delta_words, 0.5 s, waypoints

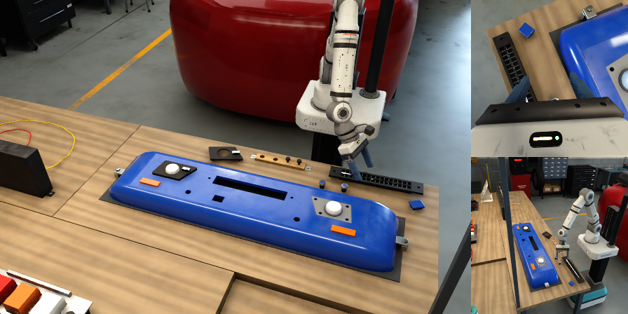R 416 940 1106, 42 84 -35, -63 -1 -78, 78. Base. Camera 1060, -1 62 79, 100 2 0

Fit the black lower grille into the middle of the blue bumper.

R right 65 down 34 away 70 tipaway 1 ccw 20 tipleft 2 B500500500
